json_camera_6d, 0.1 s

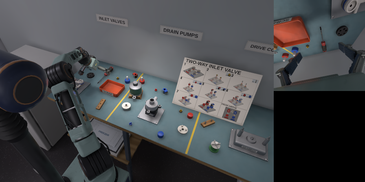R -259 -140 1287, 26 24 94, -91 -27 32, 138. Base. Camera 868, -2 -74 -68
{"arm": {"position": [-0.259, -0.140, 1.287], "rotation": [-0.328, 0.933, -0.148, -0.909, -0.269, 0.318], "gripper": 0.138}, "base": [0.000, 0.000, 0.000]}

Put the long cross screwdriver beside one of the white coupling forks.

{"arm": {"position": [-0.258, -0.140, 1.287], "rotation": [-0.328, 0.933, -0.147, -0.909, -0.269, 0.318], "gripper": 0.138}, "base": [0.011, 0.020, -0.012]}
